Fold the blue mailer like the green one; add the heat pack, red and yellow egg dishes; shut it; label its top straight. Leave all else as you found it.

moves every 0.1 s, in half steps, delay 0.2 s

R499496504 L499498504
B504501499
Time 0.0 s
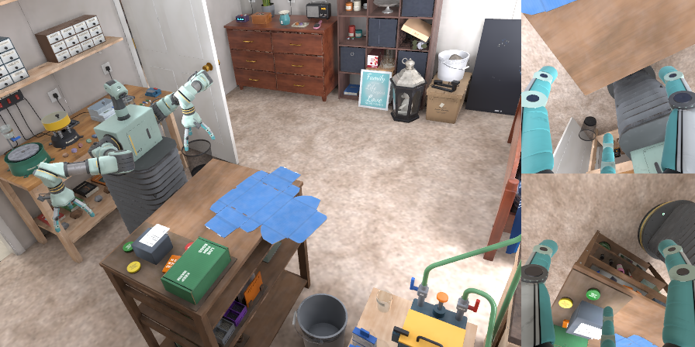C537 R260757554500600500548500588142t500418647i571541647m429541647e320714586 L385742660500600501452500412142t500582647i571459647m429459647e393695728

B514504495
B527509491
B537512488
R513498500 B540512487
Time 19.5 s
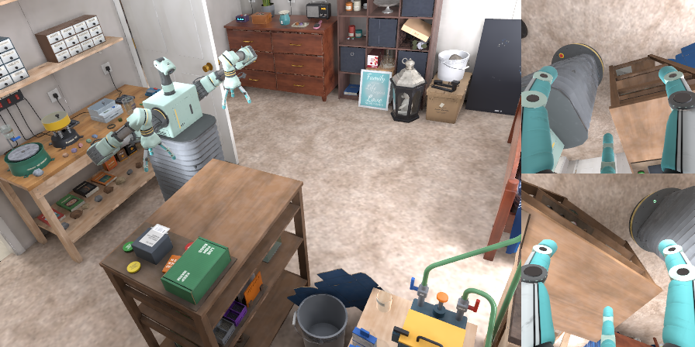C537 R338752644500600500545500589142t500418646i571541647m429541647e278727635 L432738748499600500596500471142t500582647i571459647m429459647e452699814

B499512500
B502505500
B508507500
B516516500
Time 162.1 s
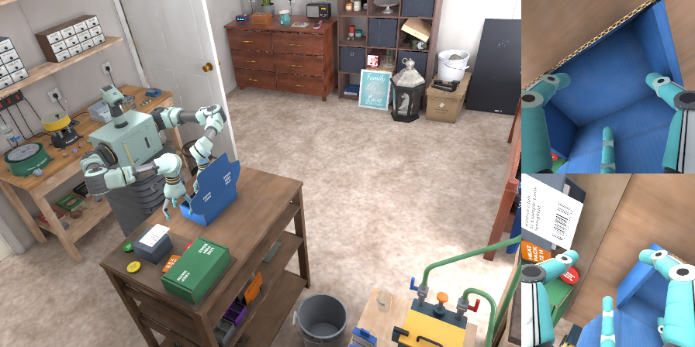C537 R367773562490598486556517581094t500446647i548528647m452527647e310707546 L400782605500600499558501582114t500565647i556468646m444468647e410720675

R496494430500428487500 L557478617474500518500
R513490430497418486500 L549490605477500517500
R515490429495416485500 L531494573485500512500
R512490426490416486500 L512496536493502506500
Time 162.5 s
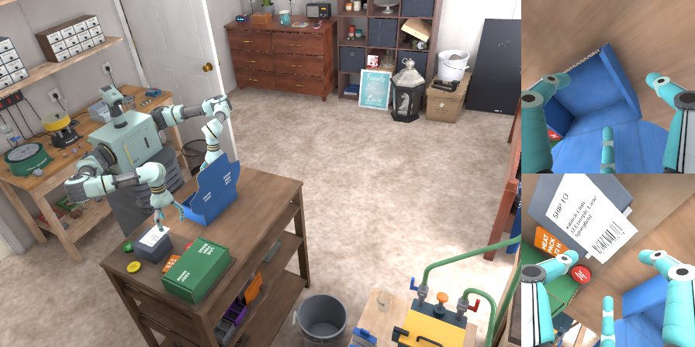C537 R362772548502599486525513596093t500446647i547527647m452527647e294708538 L409774623490598485557518580114t500565647i556468646m444468647e416719699

R511492423487414484500
R513492424482414485500 L498498499500500500500
R514492426478416484500
R515490429474418484500
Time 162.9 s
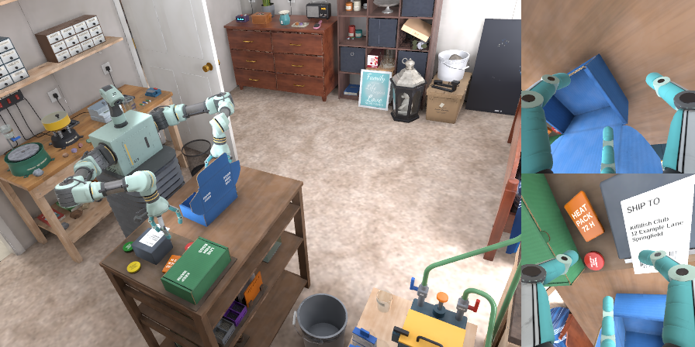C537 R366771532522596486466521592093t500446647i547527647m452527647e282712534 L412774629486597480556524579114t500565647i556468646m444468647e418722712

R515490429470418483500
R515490429468420484500
R514492433465426485500
R513492443466438488500
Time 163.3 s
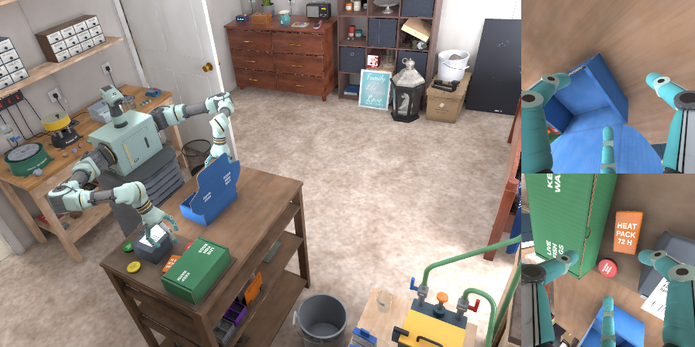C537 R369769520538591486432538562093t500446647i547527647m452527647e277715533 L412774629486597480556524579114t500565647i556468646m444468647e418722712

R509494459474454490500
R504494478485474494500
R500496494
hold
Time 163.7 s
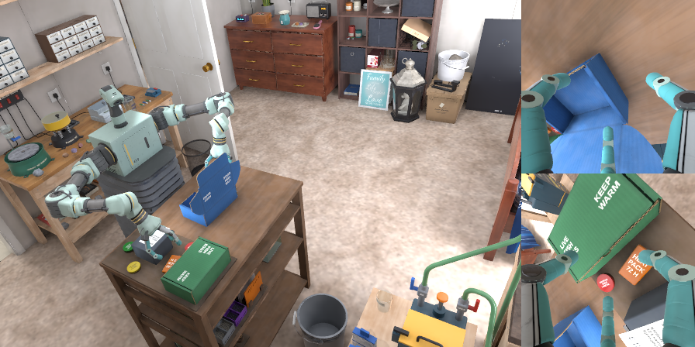C537 R372768509550585486418552525093t500446647i547527647m452527647e273719532 L412774629486597480556524579114t500565647i556468646m444468647e418722712

hold
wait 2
R498496506
L501498503
hold
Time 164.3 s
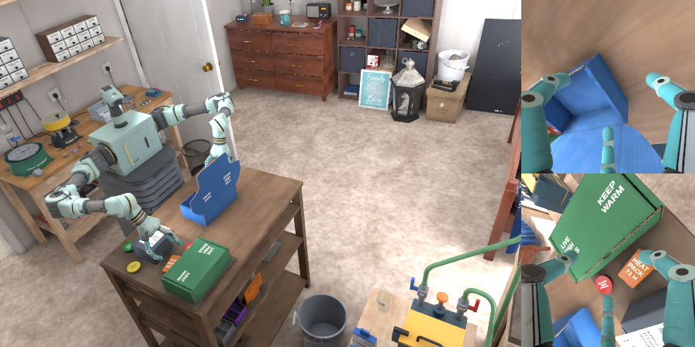C537 R372768509551585486418553523093t500446647i547527647m452527647e272719532 L412774629486597480556524579114t500565647i556468646m444468647e418722711

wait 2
Rt500515500i509505500m490506500
Rt500514502
Rt500510503i509505499
Rt500509503i505503500
